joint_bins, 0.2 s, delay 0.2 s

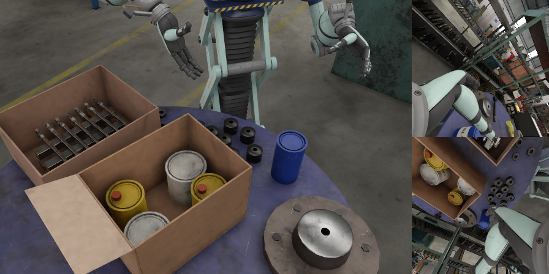R joints 22 100 -13 133 -77 36 8, 488 -282 1187, 82 57 0, -7 10 -99, 96, tips 15 -37 107, 21 130 107, 4 130 108, -13 131 105. L joints 9 18 -5 144 14 -76 112, 514 173 1103, 66 -73 -16, -67 -67 32, 96, tips 15 12 123, 21 -106 124, 4 -106 125, -13 -107 122. Torso joints 440. Camera 1314 -465 1747, -67 17 -72, 25 97 0

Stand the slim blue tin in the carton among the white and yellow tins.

123 96 132 118 158 108 158 255 128 128 128 128 128 128 128 128 128 128 128 128 128 128 128 128 128 128 128 255 128 128 128 128 128 128 128 128 128 128 128 128 128
